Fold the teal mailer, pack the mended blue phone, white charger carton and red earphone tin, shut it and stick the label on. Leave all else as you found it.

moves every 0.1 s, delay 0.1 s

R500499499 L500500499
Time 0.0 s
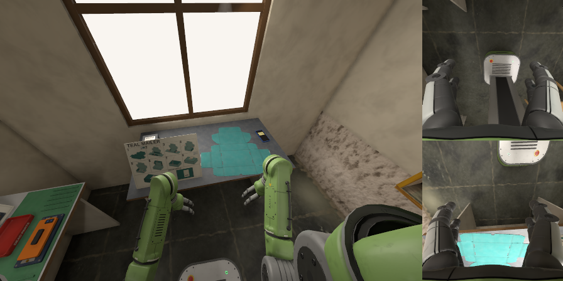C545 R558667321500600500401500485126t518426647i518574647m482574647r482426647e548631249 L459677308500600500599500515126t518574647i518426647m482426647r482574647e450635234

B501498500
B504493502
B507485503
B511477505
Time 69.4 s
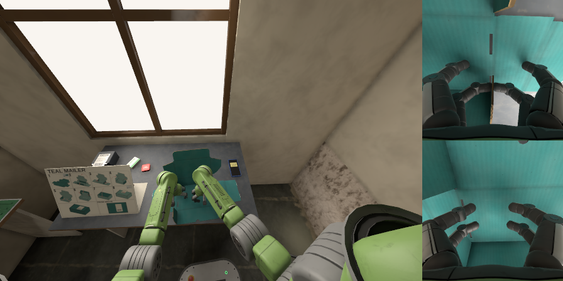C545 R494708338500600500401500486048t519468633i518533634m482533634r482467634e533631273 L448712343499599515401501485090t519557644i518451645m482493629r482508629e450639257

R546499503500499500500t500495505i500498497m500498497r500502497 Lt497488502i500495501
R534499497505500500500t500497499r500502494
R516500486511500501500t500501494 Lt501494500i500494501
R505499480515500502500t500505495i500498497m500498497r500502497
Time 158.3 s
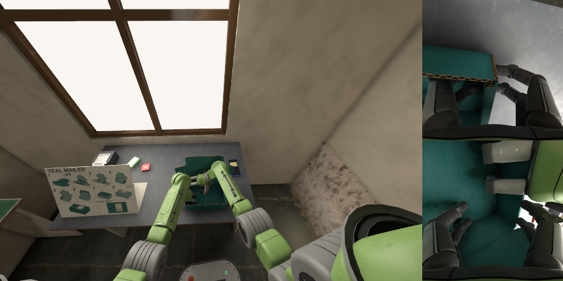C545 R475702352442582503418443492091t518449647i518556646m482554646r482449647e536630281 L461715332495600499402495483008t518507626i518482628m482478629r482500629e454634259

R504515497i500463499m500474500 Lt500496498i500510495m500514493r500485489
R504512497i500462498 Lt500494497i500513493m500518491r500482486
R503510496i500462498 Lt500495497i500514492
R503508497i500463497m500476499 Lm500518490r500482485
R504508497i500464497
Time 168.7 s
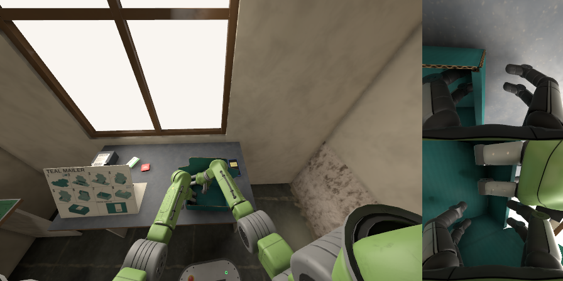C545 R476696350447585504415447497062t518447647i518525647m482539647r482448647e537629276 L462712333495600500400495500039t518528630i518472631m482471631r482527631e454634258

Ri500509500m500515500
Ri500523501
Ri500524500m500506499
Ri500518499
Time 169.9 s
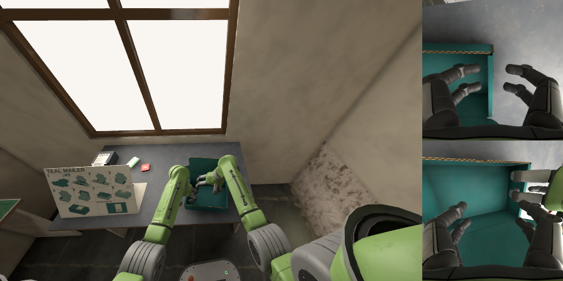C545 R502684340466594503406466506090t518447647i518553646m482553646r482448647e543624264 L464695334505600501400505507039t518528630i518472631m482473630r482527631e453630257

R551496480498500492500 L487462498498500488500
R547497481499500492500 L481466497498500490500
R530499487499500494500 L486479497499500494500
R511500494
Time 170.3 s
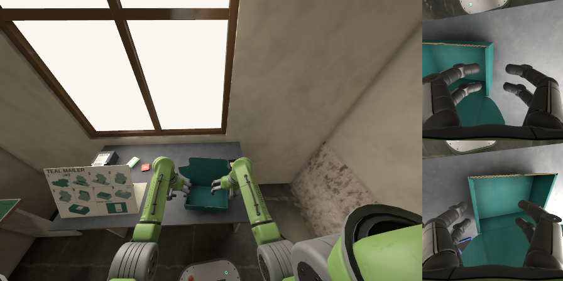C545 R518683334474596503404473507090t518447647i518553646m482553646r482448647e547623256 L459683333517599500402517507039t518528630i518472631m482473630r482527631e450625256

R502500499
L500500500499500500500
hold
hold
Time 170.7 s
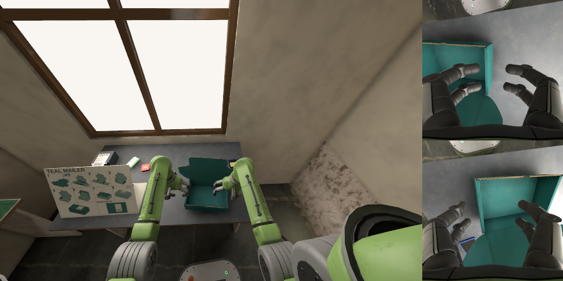C545 R518683334474597502404474507090t518447647i518553646m482553646r482448647e546623256 L458683333517598499402517507039t518528630i518472631m482473630r482527631e450625257

hold
hold
L500499498
R501500499 L500499497
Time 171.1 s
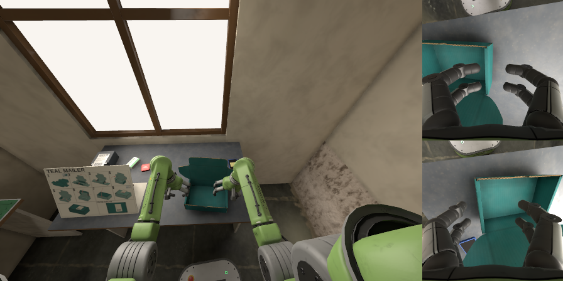C545 R518683334474597502404474507090t518447647i518553646m482553646r482448647e546623256 L458683333517599499402517507039t518528630i518472631m482473630r482527631e450625257

L500499496
hold
L500499499
hold
hold
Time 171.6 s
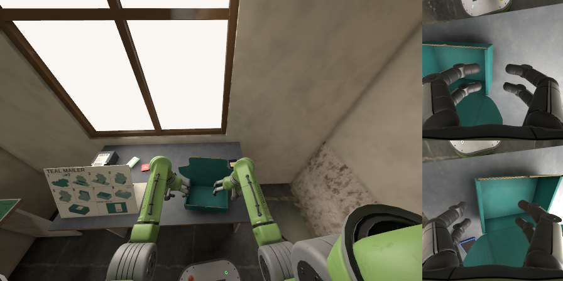C545 R519683334474597502404474507090t518447647i518553646m482553646r482448647e547623256 L458683332517599499402517507039t518528630i518472631m482473630r482527631e450625256

R500499499 Lt500501502i500498502m500498502r500502502
Lt500511510i500489510m500488510r500512510
Lt500528516i500472516m500472516r500528516
Lt500537514i500465514m500465514r500535514
Lt500530506i500470506m500471507r500529506
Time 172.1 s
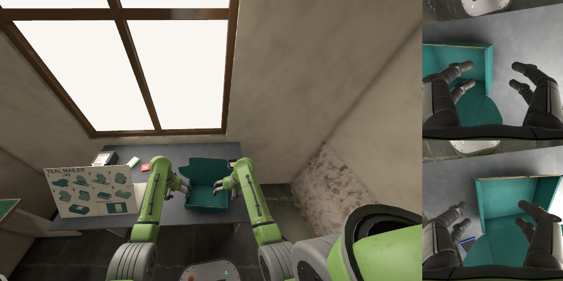C545 R519683333474597502404474507090t518447647i518553646m482553646r482448647e547623256 L458683332517599499402517507092t518554647i518446647m482446646r482554647e450625256

Lt500518500i500482501m500483501r500518501
Lt500509499i500490499m500490499r500510499
Lt500505499
hold
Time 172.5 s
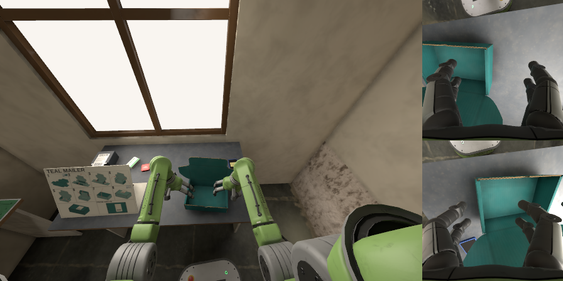C545 R519683333474597502404474507090t518447647i518553646m482553646r482448647e546623256 L458683332517599499402517507126t518574647i518426647m482427647r482574647e450625256

Rt500499500i500501500m500501500r500498500
Rt500494501i500506501m500506501r500493500
Rt500489502i500514502m500514502r500486501
Rt500485501i500518500m500518500r500482500
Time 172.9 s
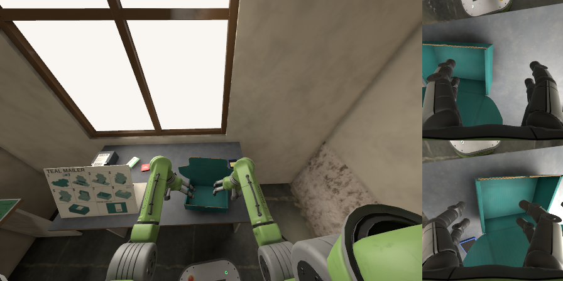C545 R519683333474597502404474507109t518438648i518564648m482563648r482437648e546623256 L458683332517599499402517507126t518574647i518426647m482426647r482574647e450625256

Rt500487499i500514499m500514499r500485499
Rt500491499r500492499
Rt500495499
hold
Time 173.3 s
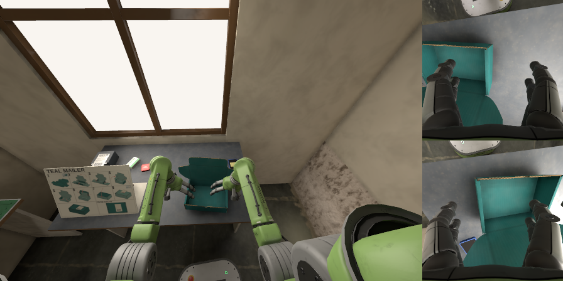C545 R519683333474597502404474507126t518427647i518574646m482573647r482426646e546623256 L458683332517599499402517507126t518574647i518426647m482426647r482574647e450625256

Rm500501500
R509496504500496496500t500507500i500494500m500494500r500506500 L500493499501500500500
R525490515501489489500t500512500i500488500m500488500r500512500 L500481498503500500500
R541483518501487487500t500511500i500488500m500488500r500512500 L500474498505500501500
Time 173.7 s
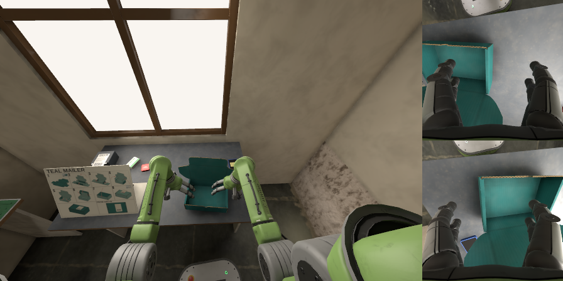C545 R524682336481598501402481500118t518433647i518567647m482567647r482432647e546622260 L458679332517599501402517508126t518574647i518426647m482426647r482574647e450624255

R552479512500491490500t500509500i500489500m500489500r500511500 L500472499505500501500
R557477506500496495500t500506500i500496500m500496500r500509500e507496509 L500471499505500501500
R559477503t500505500i500495500m500496500r500504500e509498508 L501471498505500500500
R559479506500499498500t500504500i500496500m500496500r500504500e511497513 L501471498505500500500
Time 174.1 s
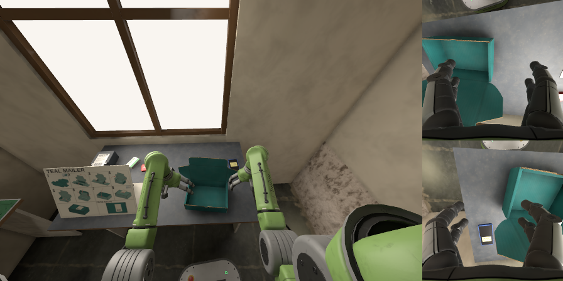C545 R547672341490599500401490491099t518443647i518558647m482558647r482444647e549620264 L458667332516598509402515509126t518574647i518426647m482426647r482574647e450621251

R557485513t500500501i500489501m500490501r500509501e514495522 L500471499505500501500
R551495526500499498500t500497500i500499500m500499500r500501500e516493533 L499472499505500501500e500497498
R542505540t500501500i500499500m500500499r500500499e510494522 L500473500504500501500e500500499
R529514549501499497500t500510500i500487500m500487500r500513500e509495522 L500473499504500501500e500498500
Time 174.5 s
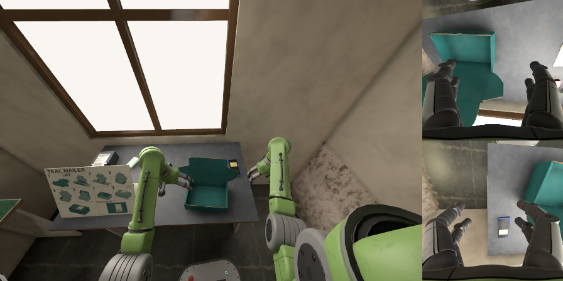C545 R570671354491600500401491490092t518444648i518553647m482553647r482447647e555616277 L458653332514597517401513510126t518574647i518426647m482426647r482574647e450619249

R515521554500498497500t500502499i500501499m500501499r500499499 L500471499505500500500
R498517554499498497500t500500499m500503500r500496500 L500472498505500500500
R480503549501497496500 L500472498504500500500
R464487534503497496500i500504500 L499472498504500501500
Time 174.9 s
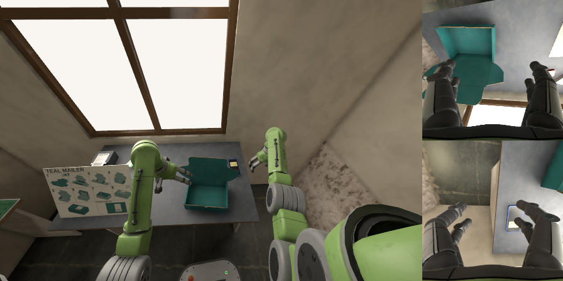C545 R569676373495600497401494486090t518446647i518552646m482553647r482447647e557611298 L458642332514596524401512510126t518574647i518426647m482426647r482574647e449616247

R454470513503497496500e479495507 L498471497505500501500
R452459495502498497500e478495494 L499471496505500500500
R454455486501498497500 L499471496505500500500
R465465487 L500477498504501501500
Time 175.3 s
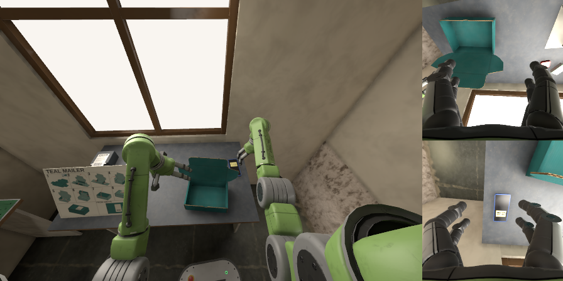C545 R551662375500600500402500482092t518446647i518554647m482554647r482446647e549609298 L458631332513594531401510511126t518574647i518426647m482426647r482574647e450613247

R483486493 L500491500
R496497499 L501497501501500500500
L501500501
hold
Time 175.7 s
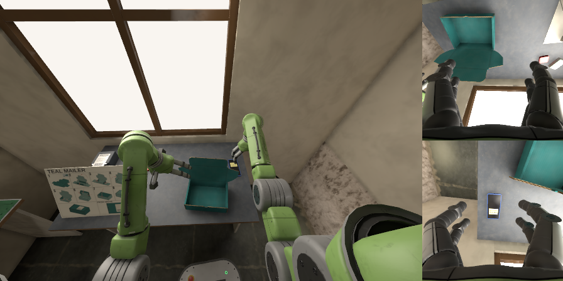C545 R546659373500600500402500482092t518446647i518554647m482554647r482446647e547607297 L458629332512594533401509512126t518574647i518426647m482426647r482574647e450613247

hold
L499499497
R499498497 L498499497
R499498498
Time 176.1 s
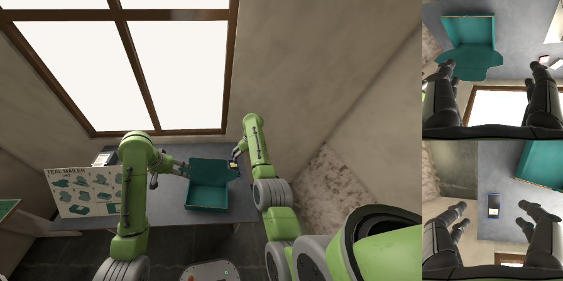C545 R546658373500600500402500482092t518446647i518554647m482554647r482446647e547607297 L458629332512594533401509512126t518574647i518426647m482426647r482574647e450613248

L500500499
hold
hold
B501500500
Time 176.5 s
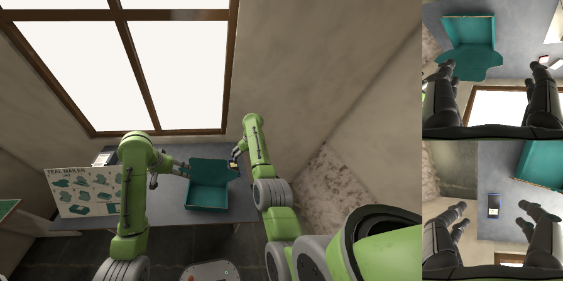C545 R546658373500600500402500482092t518446647i518554647m482554647r482446647e547607297 L458629332512594533401509512126t518574647i518426647m482426647r482574647e450613247

B507498496
B518494490
B530489485
B539486481
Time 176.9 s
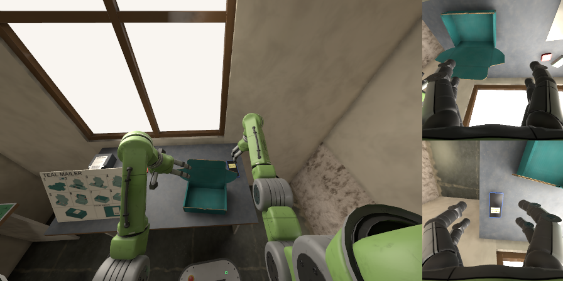C545 R547657375500600500402500482092t518446647i518554647m482554647r482446647e548607300 L458628333513593533401509512126t518574647i518426647m482426647r482574647e451614251

B543485478
B542485478
B536487482
B526491487
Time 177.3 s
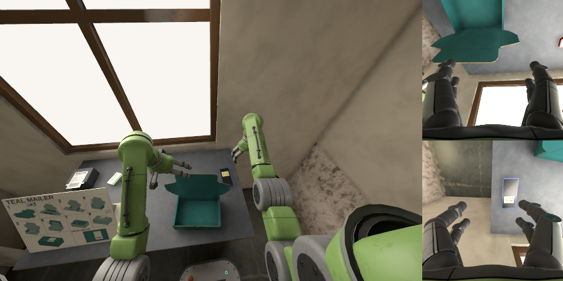C546 R546659372500600499402500482092t518446647i518554647m482554647r482446647e547607294 L458629331512594532401509512126t518574647i518426647m482426647r482574647e450613245

B513496493
hold
hold
hold
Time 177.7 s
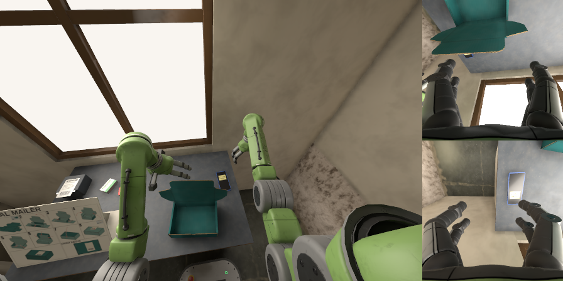C545 R546657373500600500402500482092t518446647i518554647m482554647r482446647e547607297 L458628332512594533401509512126t518574647i518426647m482426647r482574647e450613248

hold
L501502505499500500500
L501501503
hold
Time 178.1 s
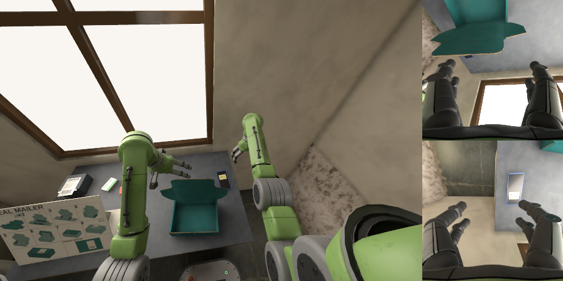C545 R546659373500600499402500482092t518446647i518554647m482554647r482446647e547607296 L458629332512594532401509512126t518574647i518426647m482426647r482574647e450613247

hold
hold
R487516495
R476536495
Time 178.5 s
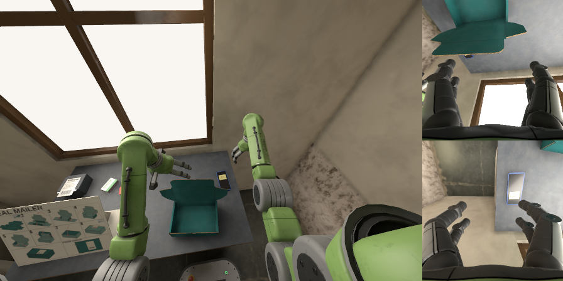C545 R544660373500600500402500482092t518446647i518554647m482554647r482446647e546609297 L458629332512594532401509512126t518574647i518426647m482426647r482574647e450613248

R471544495
R471543496
R472543494
R472542493 L500499498
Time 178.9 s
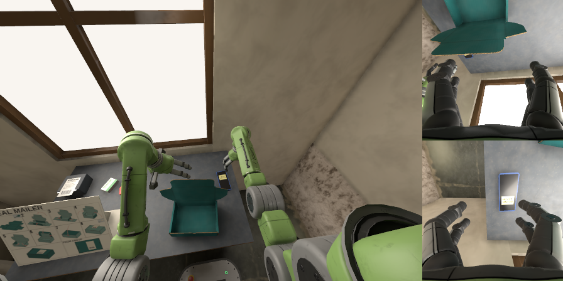C545 R531682370500600499402500482092t518446647i518554647m482554647r482446647e542616294 L458629332512594532401509512126t518574647i518426647m482426647r482574647e450613247

R471542493
R473539494502500500500
R484524496
R495508498
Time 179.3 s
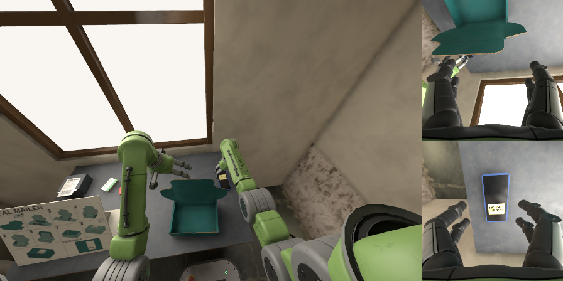C545 R522695368501600500402501482092t518446647i518554647m482554647r482446647e538622294 L458629332512594532401509512126t518574647i518426647m482426647r482574647e450613248

hold
hold
hold
R500499499
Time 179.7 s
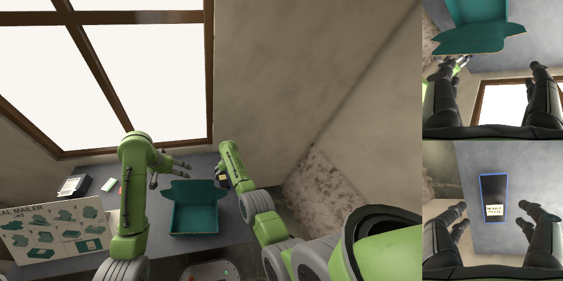C545 R522695369500600500402501482092t518446647i518554647m482554647r482446647e538622293 L458629332512594532401509512126t518574647i518426647m482426647r482574647e450613248

R500499500
R500500501
hold
hold
hold
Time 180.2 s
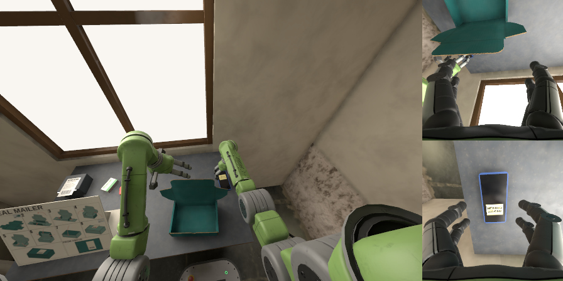C545 R522696369500600500402501482092t518446647i518554647m482554647r482446647e538622294 L458629332512594532401509512126t518574647i518426647m482426647r482574647e450613248

R497522500500499500500
R495543501
R497543500500499500500
R499530500
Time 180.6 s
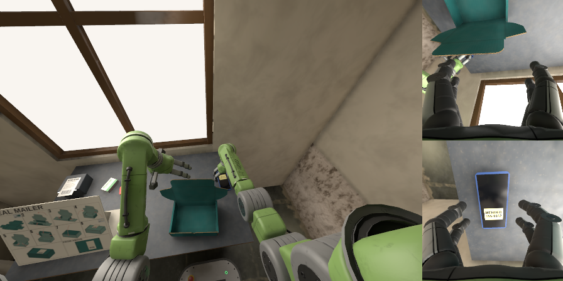C545 R521709370501600499402500481092t518446647i518554647m482554647r482446647e537624298 L458629332512594532401509512126t518574647i518426647m482426647r482574647e450613248

R500515499
hold
hold
hold
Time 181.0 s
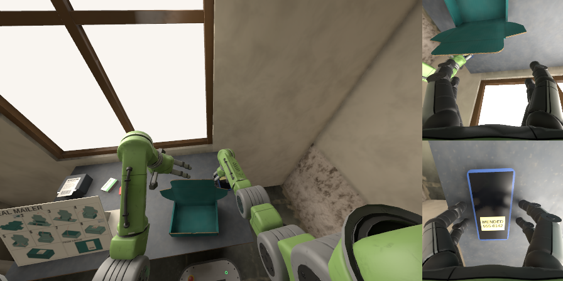C545 R521713369500600500402500481092t518446647i518554647m482554647r482446647e536625298 L458629332512594532401509512126t518574647i518426647m482426647r482574647e450613247

Rt500505500i500497500m500498500r500502500
Rt500507500i500495500m500495500r500504500
Ri500495500r500504500
Rt500502500i500495500m500495500r500504500
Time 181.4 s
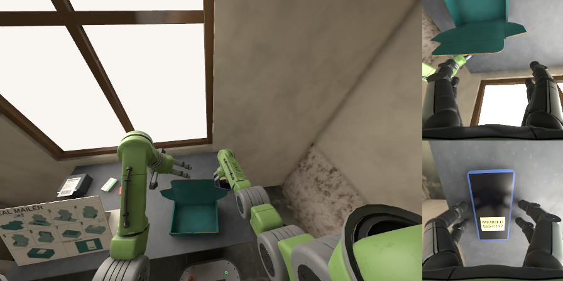C545 R521713369500600500402500481082t518452647i518550647m482551647r482449647e536625298 L458629332512594532401509512126t518574647i518426647m482426647r482574647e450613248

Ri500495500m500495500r500504500
Ri500495500m500495500r500504500
Rt500502500i500495500m500495500r500505500
Rt500503500i500495500m500495500r500505500
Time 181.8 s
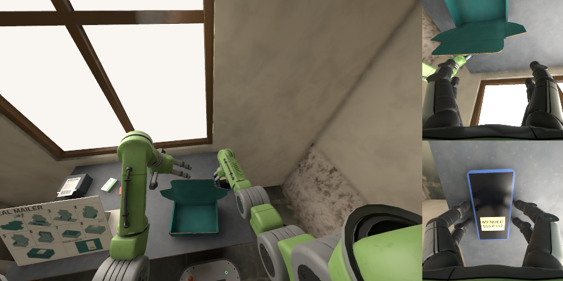C545 R521713369500600500402500481077t518452647i518545647m482546647r482453647e536625298 L458629332512594532401509512126t518574647i518426647m482426647r482574647e450613248

Rt500503500i500495500m500495500r500505500
Rt500503500i500495500m500495500r500505500
Rt500504500i500495500m500495500r500505500
Rt500505500i500501500m500499500r500500499
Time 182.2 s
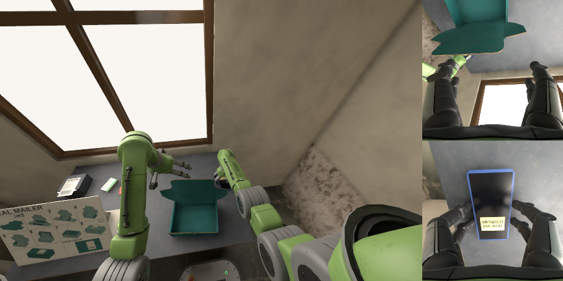C545 R521713369500600500402500481068t518457647i518541647m482541647r482457646e536625298 L458629332512594532401509512126t518574647i518426647m482426647r482574647e450613248

Rt500501500i500499500
Rt500506499i500490499m500490499r500510499
Rt500511499i500480497m500481497r500518498
Rt500516498i500475495m500475495r500524497
R501497499 L498499499
R502484498 L488500500e498504506
R506471495500500501500m500477496e501498497 L477501501499500500500e495506510
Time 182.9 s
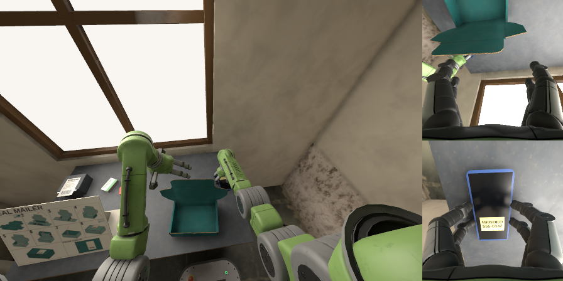C545 R521712369500600500402500481064t518458647i518539646m482539646r482459646e537624297 L457629332512594532401509512126t518574647i518426647m482426647r482574647e450614248

R522467482500500503500r500523496 L471502502
R539471468498498505500 L470502502499500501500
R545481456493492505500 L471501501e492503512
R543490451487485503500 L472500501499500501500
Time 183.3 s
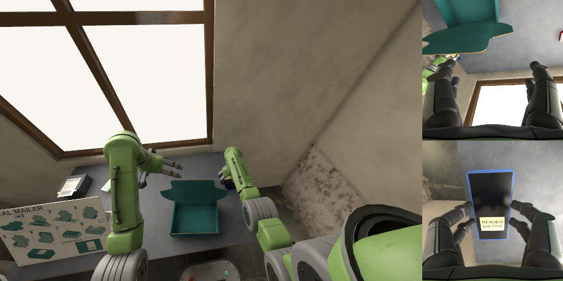C545 R534700358495600497403494476064t518458647i518539646m482539646r482459646e545627283 L444631333512594530401509512126t518574647i518426647m482426647r482574647e447616252

R536500449482479501500 L471502503499500501500
R528503448480474499500 L470503504499500501500
R515497445483471497500 L470504504499500501500
R502486442489469495500 L471506503499500501500
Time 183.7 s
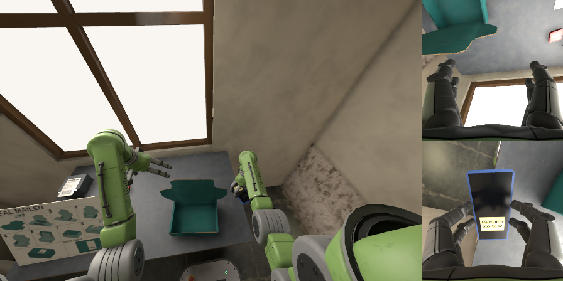C545 R546699335501596472417485446064t518458647i518539646m482539646r482459646e547627276 L431632335512595528401509512126t518574647i518426647m482426647r482574647e443615255

R488475442496469493500 L472508501499500501500
R476469445501471492500 L473509500
R465469450504473493500 L474512501499499501500
R457475458504475495500e502494476 L476514503e492502505
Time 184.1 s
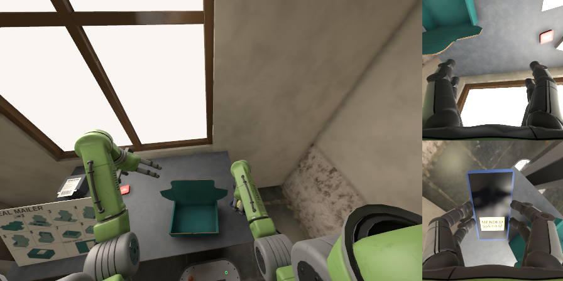C545 R538688313523595479446494416064t518458647i518539646m482539646r482459646e547625253 L419636337512596527401509512126t518574647i518426647m482426647r482574647e439616260

R448484469503478497500 L478517504499500502500e493502503
R440493478503481499500 L479519505
R436498482503483500500 L480521505499500501500
R435499484503484502500 L480521503
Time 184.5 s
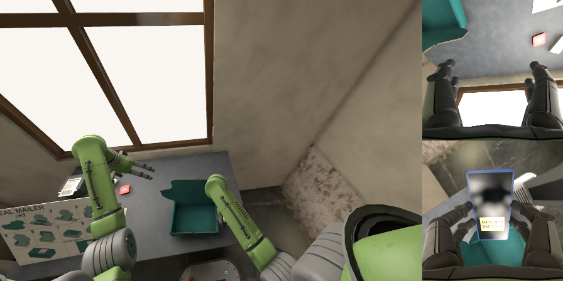C545 R514684302532595493474502404064t518458647i518539646m482539646r482459646e546624250 L410645338511596525401508512126t518574647i518426647m482426647r482574647e435618262

R436503493502485507500 L480520502499500501500
R438509504501485514500 L481519501
R443515517500485521500 L481520502
R451517524499487524500 L483519503500499502500
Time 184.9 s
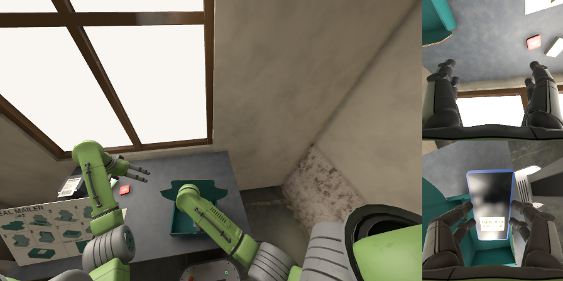C545 R488688304516599500495501400064t518458647i518539646m482539646r482459646e538628256 L401654340510597523401508512126t518574647i518426647m482426647r482574647e432622264

R470511518500492518500 L490511502
L498503500500500501500
R500499500
hold
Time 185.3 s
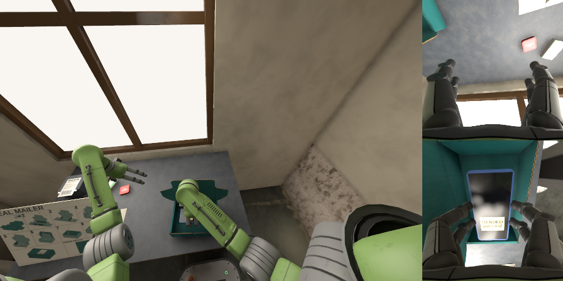C545 R479691308501600500502500400064t518458647i518539646m482539646r482459646e537631257 L398658340509597523401507512126t518574647i518426647m482426647r482574647e431623264

L501498498
hold
L501500501
R501500500 L502499502
